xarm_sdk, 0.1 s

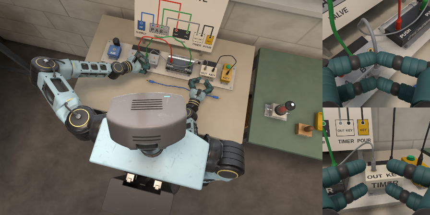R 499 -151 103, 99 -14 0, -14 -99 0, 23, tips 19 -19 109, 19 20 109, -19 20 109, -19 -20 109. L 522 169 116, 67 -49 -55, -66 -74 -14, 0, tips 19 6 109, 19 -7 109, -19 -6 107, -19 7 106. Base. Camera 1 -36 1136, 27 6 -96, 24 -97 0
right.set_servo_cartesian([498.6, -151.1, 103.1, -153.4, -89.8, -34.8])
right.set_gripper_position(173)
right.move_thumb(18.6, -19.4, 109.3)
right.move_index(18.6, 19.6, 109.0)
right.move_middle(-18.6, 19.7, 109.4)
right.move_ring(-18.6, -19.6, 109.1)
left.set_servo_cartesian([521.5, 169.3, 115.7, -166.0, -55.2, -53.0])
left.set_gripper_position(0)
left.move_thumb(18.6, 6.0, 109.4)
left.move_index(18.6, -6.6, 109.2)
left.move_middle(-18.6, -5.8, 106.7)
left.move_ring(-18.6, 6.7, 106.4)
base.move(0.0, 0.0, 0.0)

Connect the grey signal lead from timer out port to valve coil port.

right.set_servo_cartesian([498.6, -151.5, 103.0, -146.9, -89.7, -41.4])
right.move_thumb(18.6, -19.6, 108.7)
right.move_index(18.6, 19.3, 108.9)
right.move_middle(-18.6, 19.6, 109.4)
right.move_ring(-18.6, -19.4, 109.0)
left.set_servo_cartesian([507.0, 173.8, 113.4, -172.2, -48.2, -58.2])
left.move_thumb(18.6, 1.0, 105.9)
left.move_index(18.6, 0.9, 104.3)
left.move_middle(-18.6, -3.6, 105.2)
left.move_ring(-18.6, 4.7, 105.1)
base.move(0.0, -0.1, 0.0)
